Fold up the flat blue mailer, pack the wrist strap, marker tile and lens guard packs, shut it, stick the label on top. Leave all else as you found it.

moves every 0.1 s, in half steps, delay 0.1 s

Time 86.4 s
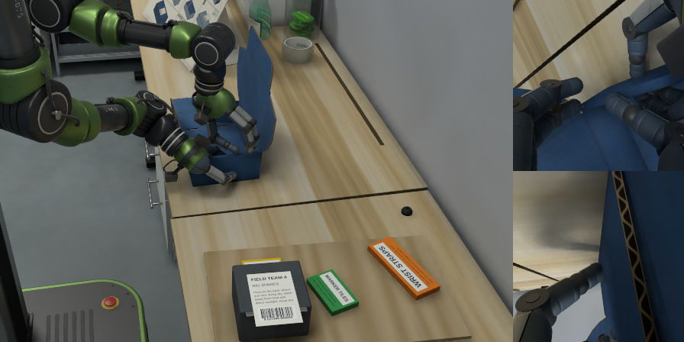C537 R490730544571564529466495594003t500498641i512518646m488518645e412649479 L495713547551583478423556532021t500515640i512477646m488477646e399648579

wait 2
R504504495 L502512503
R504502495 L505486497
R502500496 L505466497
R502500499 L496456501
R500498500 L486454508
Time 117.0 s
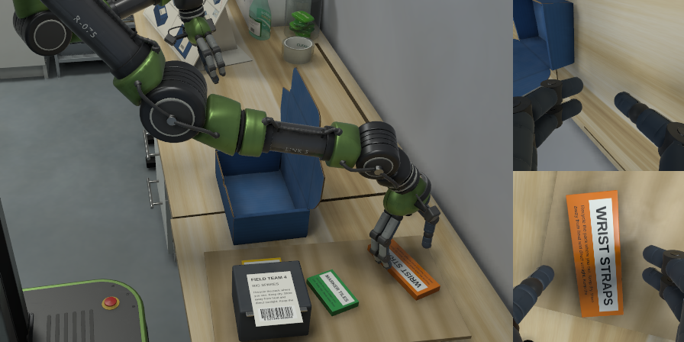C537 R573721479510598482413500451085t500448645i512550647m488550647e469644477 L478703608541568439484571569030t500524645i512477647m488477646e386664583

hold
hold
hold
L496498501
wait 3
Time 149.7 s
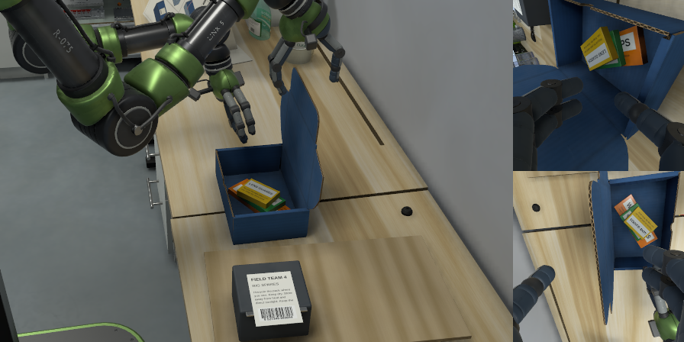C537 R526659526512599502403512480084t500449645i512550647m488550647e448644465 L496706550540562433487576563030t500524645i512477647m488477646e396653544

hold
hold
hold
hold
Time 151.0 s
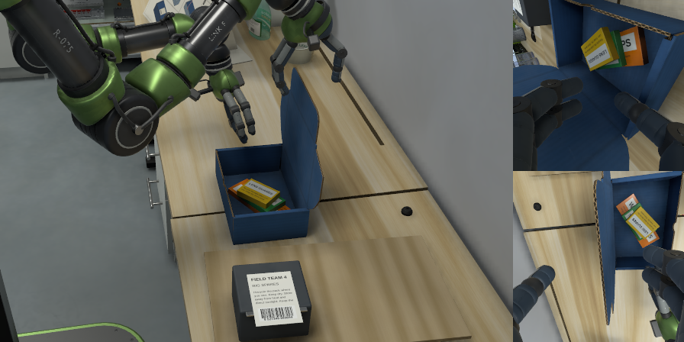C537 R526659526512599503403513480084t500449645i512550647m488550647e448644465 L496706550540562433487576563030t500524645i512477647m488477646e396653544

R497526500t500512500i500489500m500489500 L498524504
R497530500t500512500i500489500m500488500 L498522504
R497530500t500512500i500488500m500488500 L498520501
R497530500t500512500i500488500m500488500 L497520500
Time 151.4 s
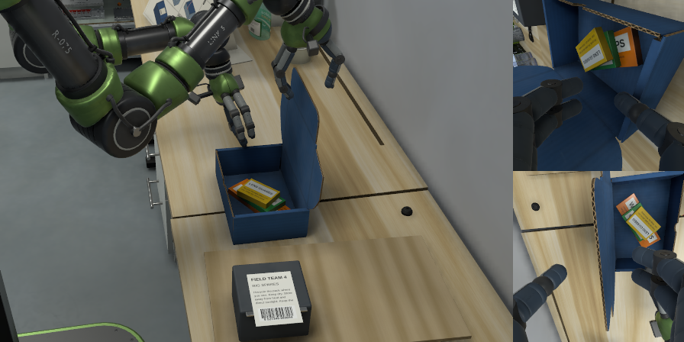C537 R526662526512599503403513480059t500462645i512538647m488538647e447644464 L496709551540562433487577563030t500524645i512477647m488477646e397653544

R499528498t500512500i500487500m500487500 L499514498
R498528497t500512500i500487500m500487500
R499522498t500512500i500487500m500487500 Lt500503501
Rt500503499i500497499m500497499
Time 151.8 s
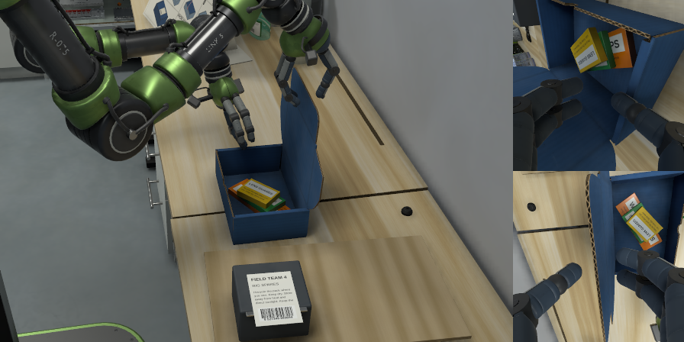C537 R526667526512599503403513480029t500477646i512523647m488523647e446645463 L496711551540562433487576563026t500521644i512477647m488477646e397653544

Rt500506498i500494498m500494498 Lt500506502
Rt500501500i500498500m500498500 Lt500507502
Rt500504499i500496499m500496499 Lt500508502
Rt500506499i500495499m500495499
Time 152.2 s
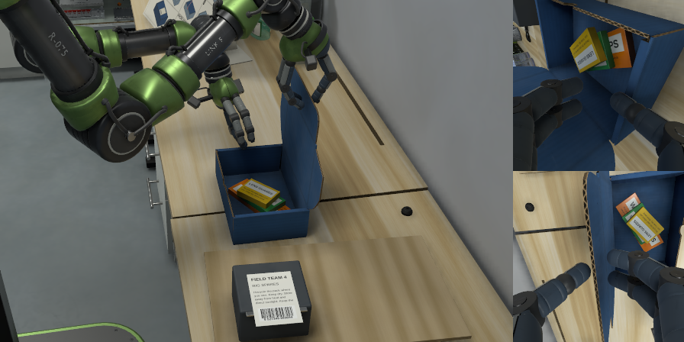C537 R526669526512599503403513480014t500484644i512516646m488515646e445645463 L496711551540562433487576563026t500520644i512477647m488477646e397653544

Rt500502501i500497500m500497500 Lt500509502
R499498498t500502501i500497501m500497501 Lt500510503
R495496496501500494500t500502501i500497501m500497501
R478500493504500475500t500504500i500496500m500496500 Lt500511503
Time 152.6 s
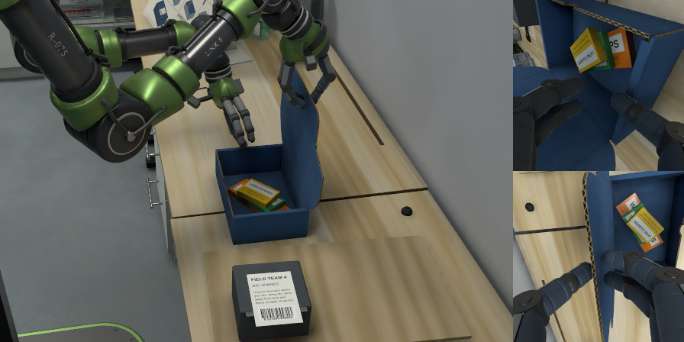C537 R526669526512599503403513480008t500487645i512512646m488512646e445645463 L496711551540562433487576563026t500521645i512477647m488477646e397653544

R459504490510502451500t500504500i500495500m500495500 Lt500511502
R438508485515502428500t500504500i500495500m500495500 Lt500512502
R427512483518500414500t500499500i500495500m500501500 Lt500513502
R426518481519500409500t500506497i500497498m500497498
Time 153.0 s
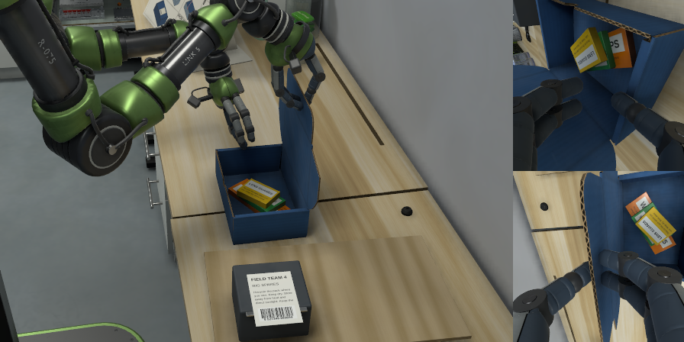C537 R522669525531595506407531482001t500490646i512508647m488508647e436649456 L496711551540562433487576563027t500521645i512477647m488477646e397653544

R430526484519498409500t500513493i500494496m500492496 Lt500513503
R435534484517498410500t500518491i500491495m500489495
R438542488516496408500 Lt500513503
R443552489515496411500 Lt500514502
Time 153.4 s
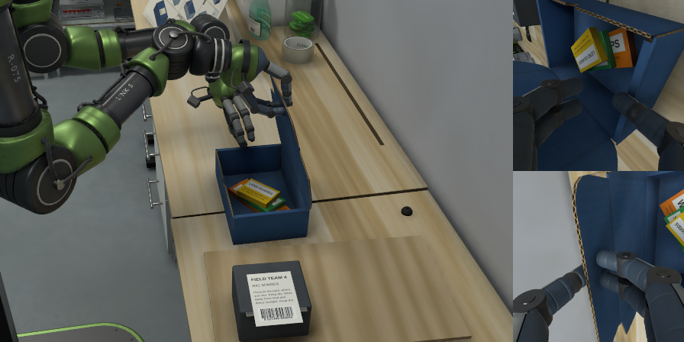C537 R513672523570570513431571488000t500490645i512506645m488507646e421653438 L496710551540562433487576563028t500522645i512477647m488477646e397653544

R451560490515496414500i500492497
R461566493515496424500m500492497
R473566497513496432500 Lt500514502
R484552499510494451500
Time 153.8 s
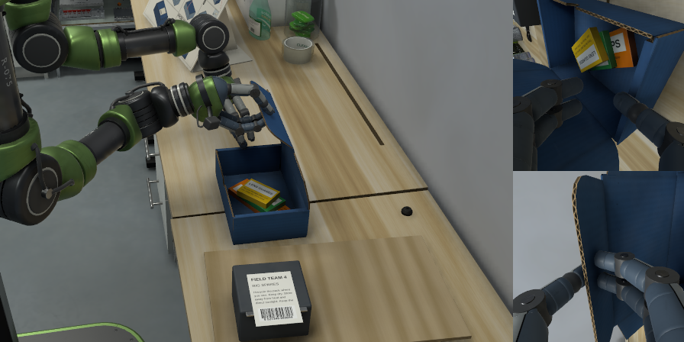C537 R505678521593531517469595494000t500489645i512504645m488505645e419653434 L496710551540562433488576563029t500523645i512477647m488477646e397653544

R491532501
R496516501
hold
Lt500515502
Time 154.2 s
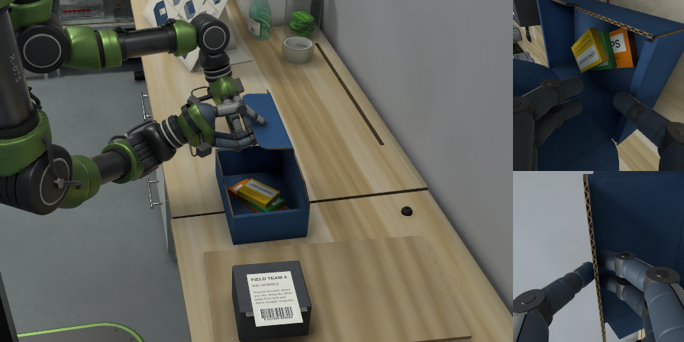C537 R503683521597511520490599498000t500491645i512505645m488506645e421653439 L496710551540563433487576564029t500523645i512477647m488477646e397653544

hold
Rt500513494i500494497m500493497
Rt500506498i500497499m500497499
R501504502t500499500i500501500m500501500
R501510502t500498500i500502500m500502500
R501516502t500498500i500503500m500503500
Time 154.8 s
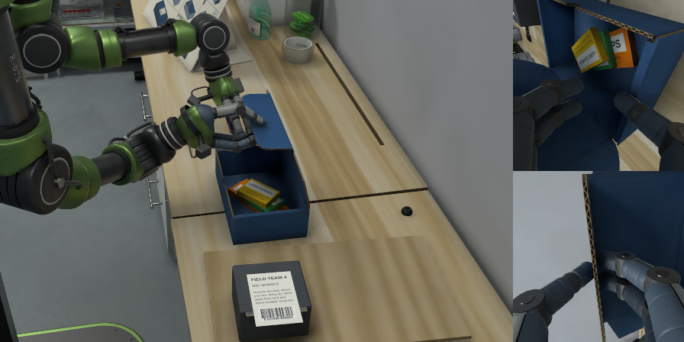C537 R503683521597510520490599498001t500488645i512506646m488506646e421653439 L496710551540562433487576563030t500524645i512477647m488477646e397653544

R504524502t500498499i500505500m500505500 Lt500515503
R507532503t500492499i500512501m500512501
R512536504t500490499i500514501m500513501
R518540505t500492499m500511501
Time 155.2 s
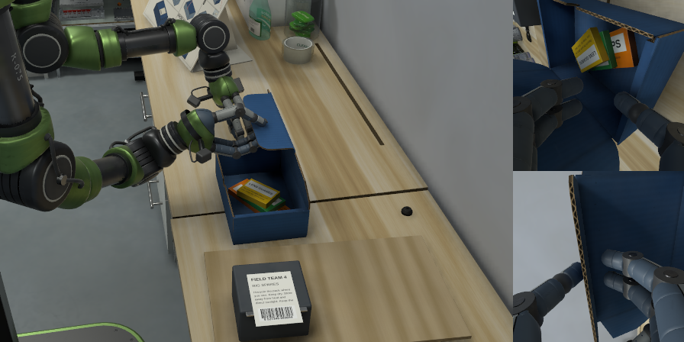C537 R503686521597510520490600498020t500477646i512514646m488514646e421653441 L496710551540562433487576563030t500524645i512477647m488477646e397653544

R518544505
R515548504
R515550504t500505499
R518550505t500507499
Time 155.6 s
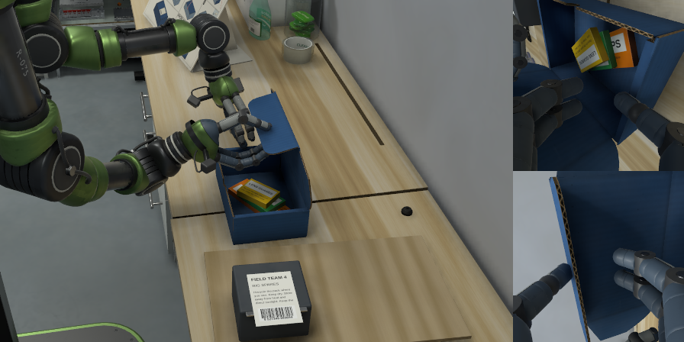C537 R505693522597510520490600498038t500467646i512522647m488522647e423652446 L496710551540562433487576563030t500524645i512477647m488477646e397653544

R521546505t500509499
R523538505t500510498
R520528503t500511498
R511516502t500510498
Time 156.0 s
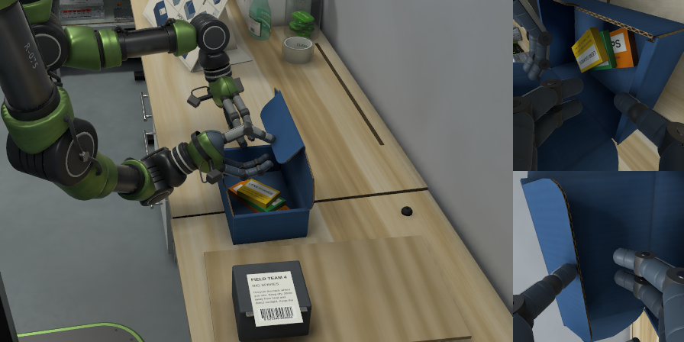C537 R508699522597510520491600498034t500472645i512522647m488523647e427651453 L496710551540562433487576563029t500524645i512477647m488477646e397653544

R488502496
R460488492501502502500t500503500 L499508498t500516503
R438466488505502511500t500498502 L498492504
R426444486513504522500t500497502 L496472512t500517502
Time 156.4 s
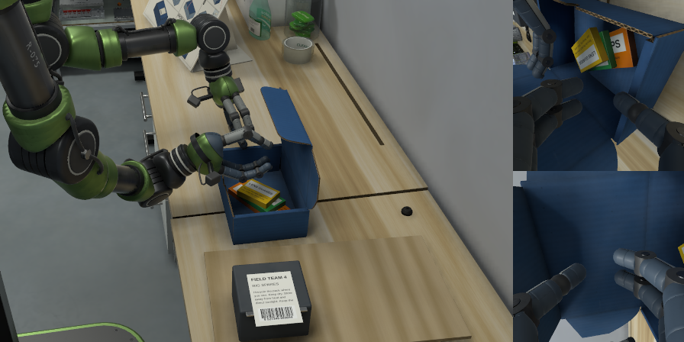C537 R506699522597511520490599498026t500479644i512522647m488523647e427651454 L496710551540562433487576563029t500523646i512477647m488477646e397653544

R441424468514504534500t500497501 L493458532511512488500
R462410443514506541500 L490452556526528472500t500512501
R488408413515504548500 L488450577541544457500t500501500
R509416391520500557500 L488450587552554446500t500489499
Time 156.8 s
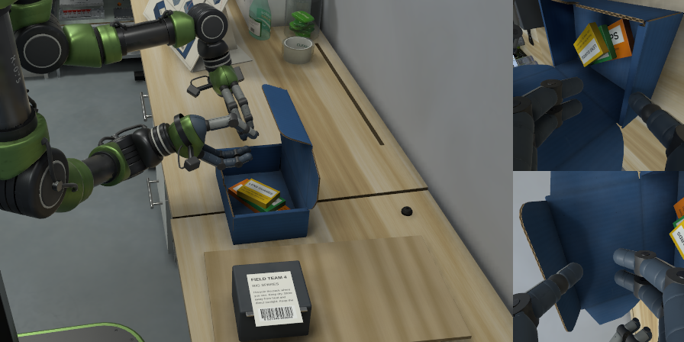C537 R498690517595526518472596505030t500476645i512523647m488523647e419653436 L496705556540564434498573569045t500539648i512477647m488477646e396653544

R530438379529496565500 L498452587557558442500t500486498
R545466376538494568500 L517456576557556442500
R552488380544492569500 L532464563554554445500
R553502402543492560500 L542472546547546452500
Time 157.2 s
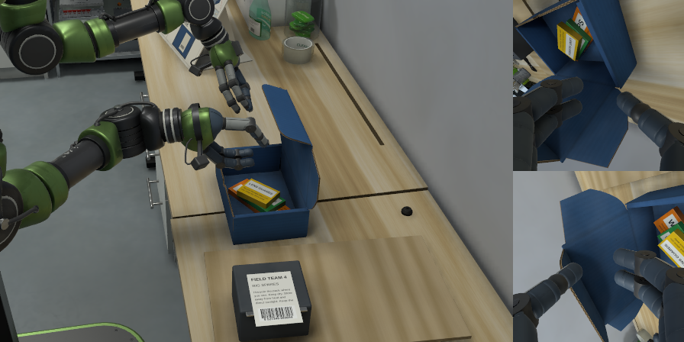C537 R502682499580554525441579517030t500476645i512522647m488523647e410650415 L496698569541570441538546580032t500526646i512477647m488477646e393653542

R550508425538494554500 L547478535540538460500t500499500
R550510445534494545500 L549482524533534464500
R551512454530496543500 L550484519531530468500
R561514465530496540500 L545488515526526472500
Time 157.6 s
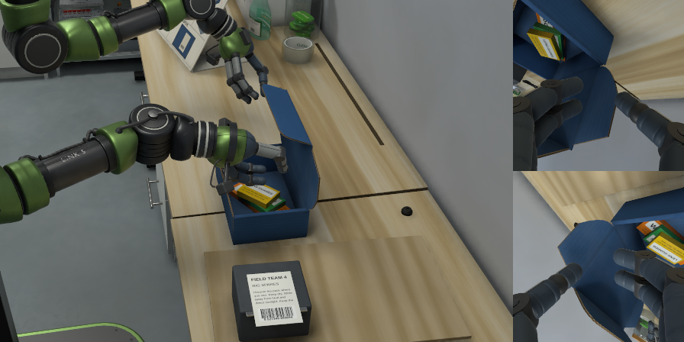C537 R509685487560569539420554527030t500476645i512523647m488523647e396648415 L504694574544572447562518576030t500525646i512477647m488477646e395653543

R569518476532496541500 L537490511523522477500
R576522486532494541500 L530492508518518480500
R576524493530494543500 L527492508516516484500
R575526496530492543500 L520494503511512488500
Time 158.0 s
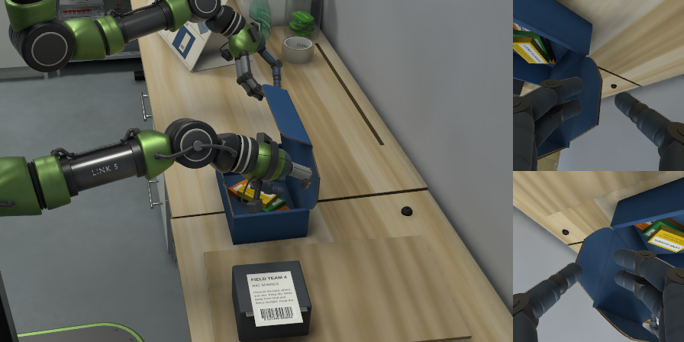C537 R520688483544573552410530533030t500476645i512523647m488523647e398650426 L510693576547573450572501569030t500524646i512477647m488477646e398653545

R574526497529492541500 L511496502
R555518498522494531500
hold
R512502499506498508500
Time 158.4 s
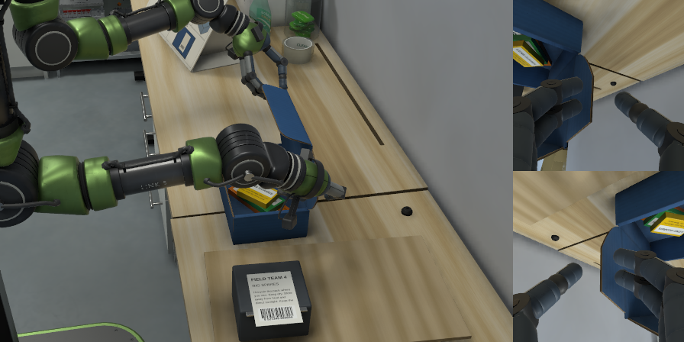C537 R530692483527573563406507532030t500476645i512523647m488523647e413653434 L512693577548573451575496566030t500524646i512477647m488477646e399653546

hold
hold
hold
R505508521499500506500t500503500i500497500m500496500 L511510480499500506500t500496500i500504500m500502501
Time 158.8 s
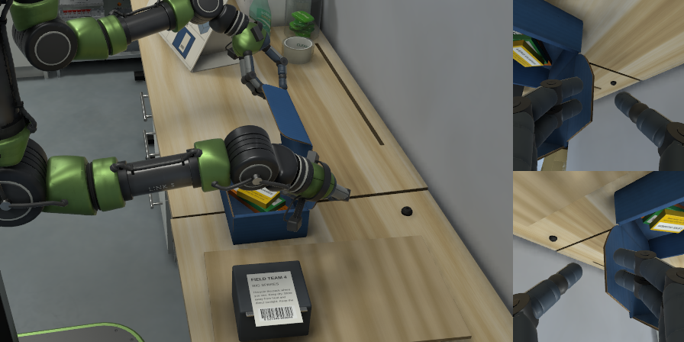C537 R531693483525572564405505532030t500476645i512523647m488523647e415653435 L512692577548573451575495566030t500524646i512477647m488477646e399653546

R509520540497500510500t500505500i500495500m500495500 L524520461499500508500t500494500i500506500m500504501
R504528558t500505500i500495500m500495500 L529528443499500508500t500494500m500505500
R497532561t500505500i500495500m500495500 L523532439t500494500i500506500m500506500
R493522549500500503500t500505500i500495500m500495500 L513524452t500494500i500506500m500506500
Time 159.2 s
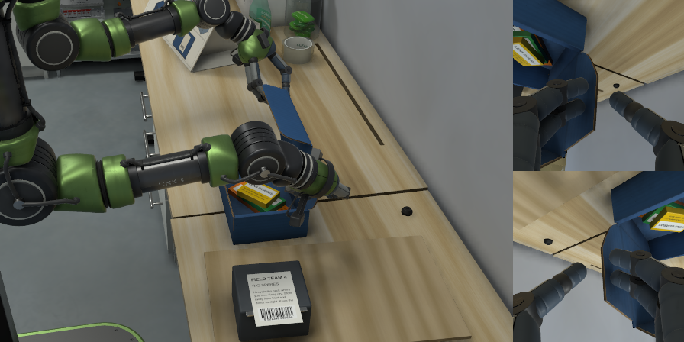C537 R532696489522574564405501532021t500480645i512518647m488518647e419653435 L515695571545574450575499566020t500519646i512482647m488481647e400653546

Rt500505500i500495500m500494500 Lt500494500i500506500m500506500
Rt500505500i500495500m500499500 Lt500494500i500506500m500506500
R497502502t500505500i500495500m500501500 L497500495500498500500t500494500i500506500m500506500
R493500500502508499500t500505500i500495500 L492500496500492500500t500499500i500506500m500501500
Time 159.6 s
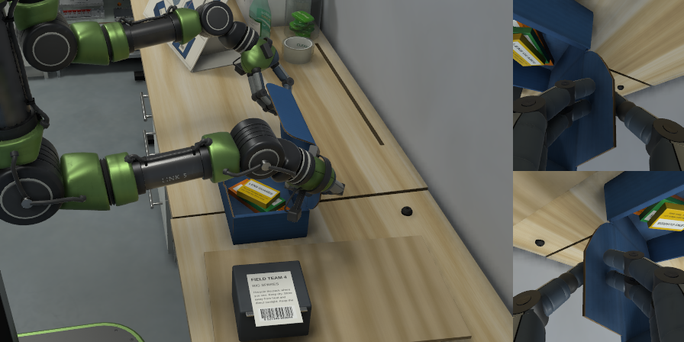C537 R531698494522574563405501532010t500486646i512512647m488514647e420653436 L516698567545574450575499566007t500512646i512489647m488487647e400653546

R484502499502518496500t500505500i500495500 L485500493500482497500t500500499i500506499m500500499
R470502499501532494500t500499500i500495500 L474502487501468494500t500493497i500503498m500506498
R457504501503544493500t500501499i500499499m500498499 L462504480501456492500t500487494i500505496m500510496
R450504506503552490500t500507497i500497498m500494498 L457504474500446490500t500484493i500507496m500513495
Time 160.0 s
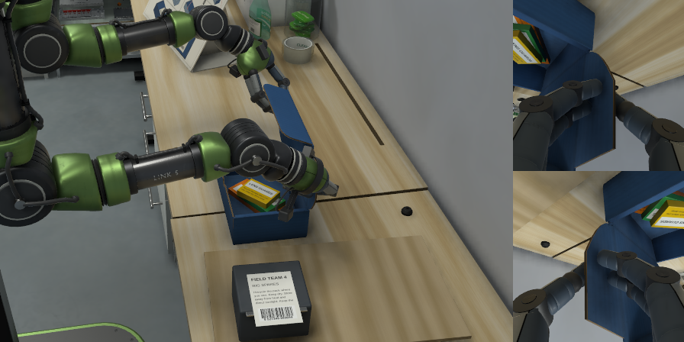C537 R529698494529574561409502541006t500488646i512507647m488515647e417653435 L514698566551574455568498573002t500511646i512495646m488487647e396653544

R451502510506558488500t500512495i500494497m500491497 L456504469499440488500m500513495
R454502515508562487500t500515493i500492496m500489496 L463504465498438487500t500487494
R459502522508564487500m500491497 L469504463497438485500
R462502526508562487500 L474504460497440485500m500510496
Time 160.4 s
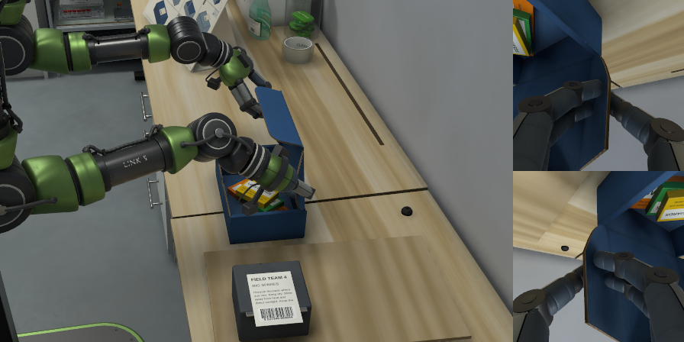C537 R522699495549571551425504566000t500491645i512504645m488511645e411652430 L508699562565571472543496590000t500509645i512496645m488490646e383652540

R464502533510552486500 L480504458498448484500
R468502537510540486500i500493497m500495498 L485506454500458483500i500508496m500507497
R473504541508530487500 L491506455500470483500
R478504542506522488500i500491496m500498499 L496506456500478483500i500511495m500504498
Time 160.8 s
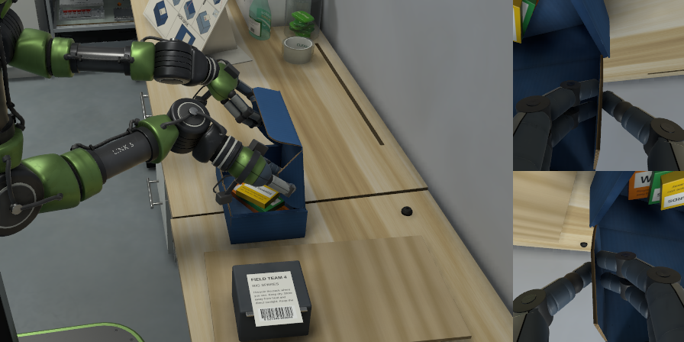C537 R517700499566565539446505584000t500491644i512506645m488508644e413653429 L505700556575566491517495598000t500509645i512493645m488494645e375651542

R485502538506516491500 L500504461500486486500m500502499
R489502532504510492500t500512495i500489495m500497499 L504504468500490490500i500514494m500501500
L504502478500494493500
R496500515 Lt500488495i500514494m500505498
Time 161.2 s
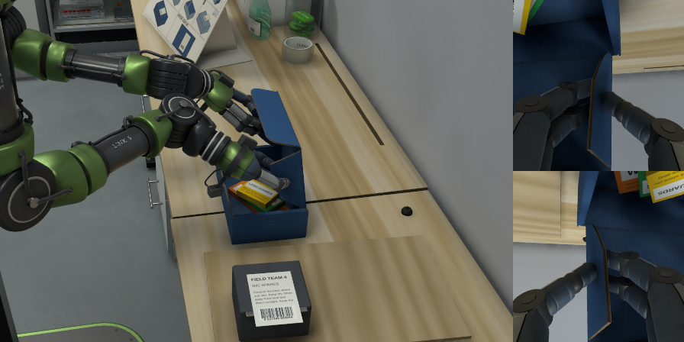C537 R515700503573560534454506589000t500491645i512509647m488505643e416653431 L505700551580560497508494600000t500510645i512491647m488495644e375651546

R500500510502500499500t500512495i500486494
Ri500485493
R499500506 Lt500487495i500515493m500503499
L501502494
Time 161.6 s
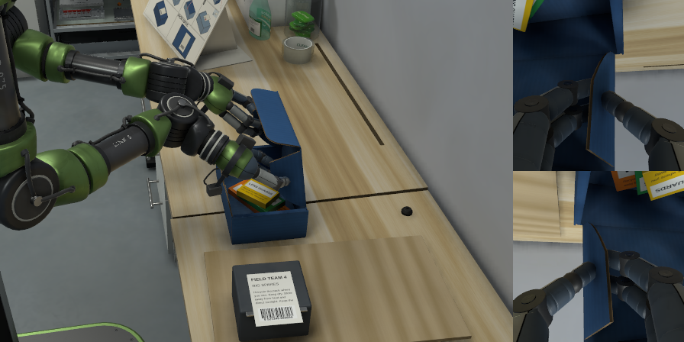C537 R515700504574559533455506589000t500490645i512510647m488505643e417653432 L505700551581559498506494600000t500510645i512491647m488497644e375651546

R496500505500498500500 L501504494502502499500
R491508504501498492500 L493510493501504492500
R481516501502500482500 L483520493505504482500i500516492
R473528500504500470500 L474530491508504473500
R470534499503500463500i500484492 L470538489510502466500
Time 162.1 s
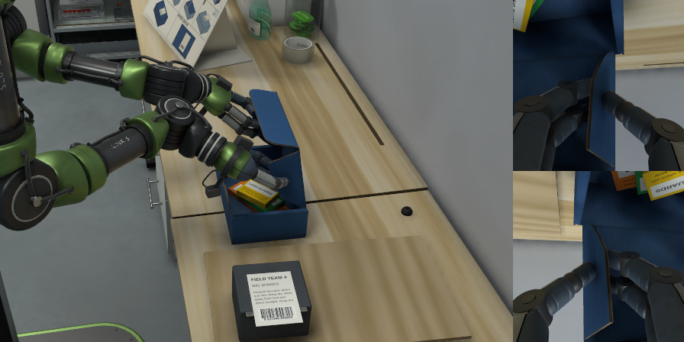C537 R514701504576556533456506589000t500490645i512510647m488505643e416653431 L504701551583556499506493600000t500511645i512491647m488497644e374651546

R470538499504500461500 L471540491512502462500
R473540497502500462500 L475542493512502462500
R478538493503500463500 L479540498512502465500
R483538490503500466500 L481540501511502468500
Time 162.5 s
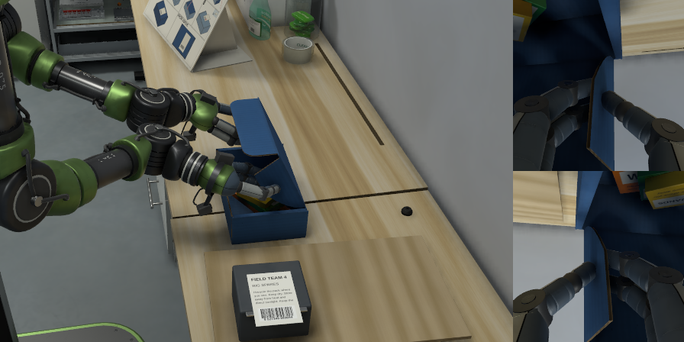C537 R510706503586539533459513590000t500490645i512510647m488505643e417653431 L500706550592540502504487599000t500510645i512491647m488497644e372650548

R488534486504500470500 L485536506511500470500
R491530487502500474500 L487532506509500474500
Lt500488495i500517491
R497512495499500491500t500510496i500484492 L496514501503502490500
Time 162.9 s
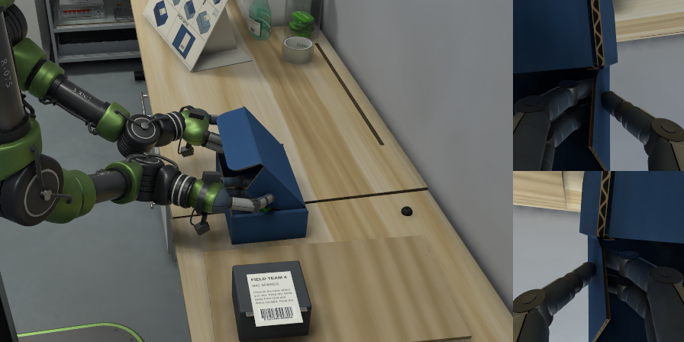C537 R507710501591523533462518591000t500491645i512509647m488505643e418653434 L497710551597524504501481598000t500510645i512491647m488496644e375651548

R499506498
hold
hold
hold
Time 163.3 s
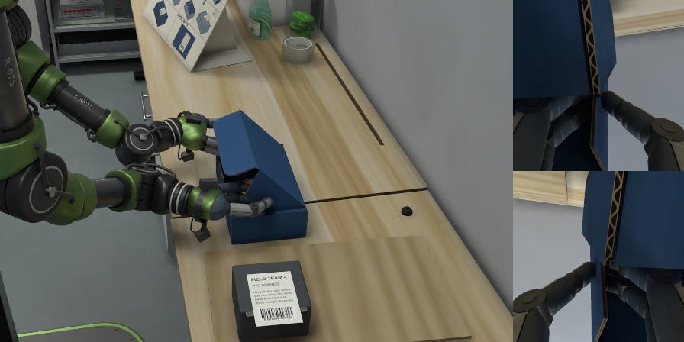C537 R507711500592519534463520591000t500491645i512508647m488505643e419653435 L497712551598519503500480598000t500510645i512492647m488496644e376651548

Rt500508497i500488494
R497502500t500503499i500496498m500499500
Rt500499500i500501500m500501500 Lt500489496m500504498
Rt500498500i500502500m500502500
R490500497t500497500i500503500m500504500
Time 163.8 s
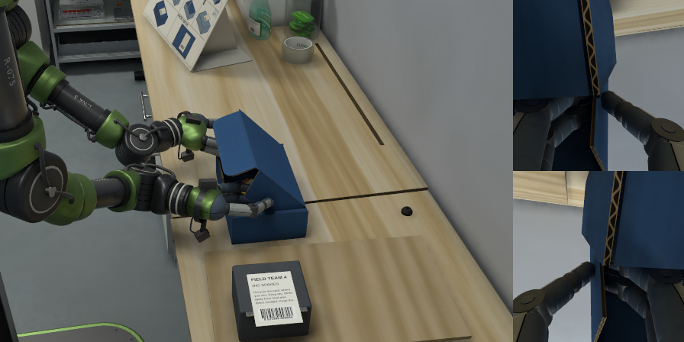C537 R507711500592519534463520591002t500489645i512509647m488506644e419653435 L497712551598519503500480598000t500510645i512492646m488496644e376651548

R477496492t500497500i500504500m500505501
R446490479t500488500i500513500m500515502
R417480468496500501500t500484499i500514500m500516502
R394466460470502506500t500488500m500513502
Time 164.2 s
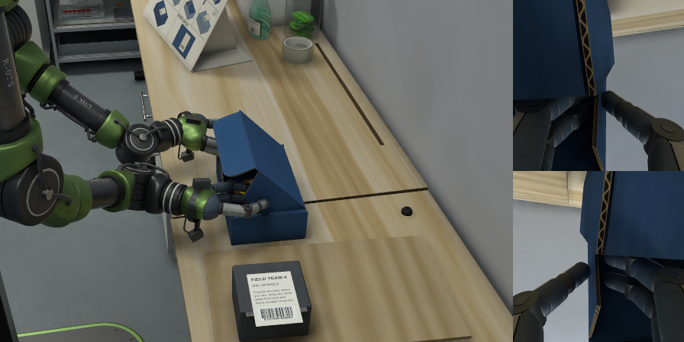C537 R502711499592520533463520591019t500480646i512517647m488515645e418653433 L497712551598519503501480598000t500510645i512492646m488496644e376651548

R386452460442502514500t500495500i500506500m500507501
R403440473417498522500
R425434491408488526500t500501500m500502500
R461426520407474531500
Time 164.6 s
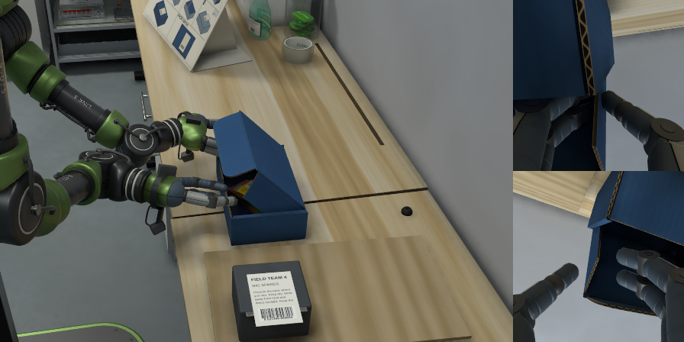C537 R486704494590535526460542582036t500472645i512525647m488525646e416652421 L497712551598519503501480598000t500510645i512492646m488496644e376651548

R489420547410458536500
R515414570414448538500
R529414582416442540500
R541424589420440542500
